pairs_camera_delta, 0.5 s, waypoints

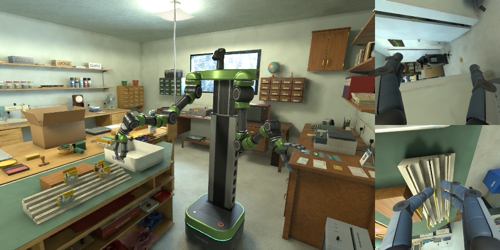R -415 194 1191, -9 99 -6, 83 4 -56, 13, tips 0 -16 146, 12 14 147, -12 14 147. L 568 179 1027, 30 50 -81, -11 86 49, 126, tips 0 75 145, 12 -74 147, -12 -74 147. Base. Camera 587, 1 -98 -22

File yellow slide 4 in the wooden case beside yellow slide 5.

R: position x=+1 y=-1 z=+1 grip=-1 thumb thumb_x=+0 thumb_y=+0 thumb_z=+0 index index_x=+0 index_y=+0 index_z=+0 middle middle_x=+0 middle_y=+0 middle_z=+0 | L: position x=+1 y=+0 z=+1 rotation rx=+0.3 ry=-0.1 rz=-0.1 | base forward=+46 left=-3 turn_left=-0.1
